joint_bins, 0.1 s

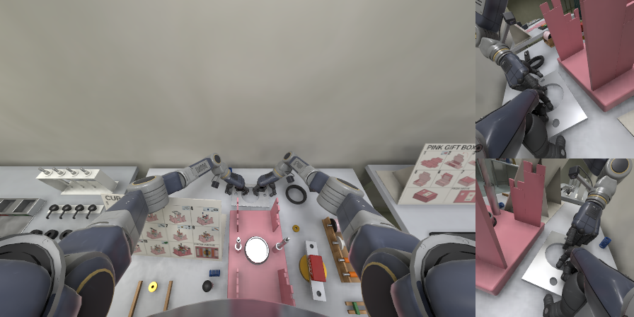R joints 15 51 -78 16 107 -79 -91, 462 -136 745, -41 2 -91, 5 100 0, 37, tips 16 11 114, 15 83 115, 6 44 75, -10 40 67, -22 39 60. L joints 7 51 -83 30 108 -61 -83, 469 5 745, -22 1 -98, 5 100 0, 37, tips 15 -11 113, 15 -83 115, 6 -44 74, -10 -40 66, -21 -39 60. Torso joints 659. Base. Head 0 52. Camera 110 0 1513, 61 0 -79, 0 -100 0

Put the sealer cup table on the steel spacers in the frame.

128 127 128 128 128 129 128 54 128 130 128 128 126 128 128 128 128 128 128 128 128 128 128 127 127 129 127 128 128 127 54 128 126 128 128 130 128 128 128 128 128 128 128 128 128 128 128 128 128 128 128 128
